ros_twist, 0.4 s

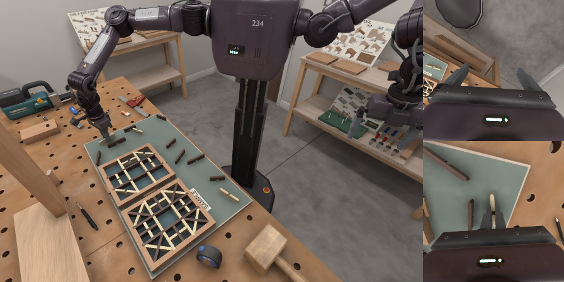R 400 -559 32, 0 1 -100, -23 -97 0, 7. L 329 432 291, 0 0 -100, 0 100 0, 110. Base. Camera 906 192 702, -67 -29 -68, -38 92 -2

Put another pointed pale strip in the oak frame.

right_twist: {linear: {x: 0.000, y: 0.002, z: 0.066}, angular: {x: 0.00, y: 0.00, z: 0.00}}
right_gripper: {position: 0.000}
left_twist: {linear: {x: 0.000, y: 0.000, z: 0.000}, angular: {x: 0.00, y: 0.00, z: 0.00}}
left_gripper: {position: 0.110}
cmd_vel: {linear: {x: 0.000, y: 0.000}, angular: {z: 0.000}}
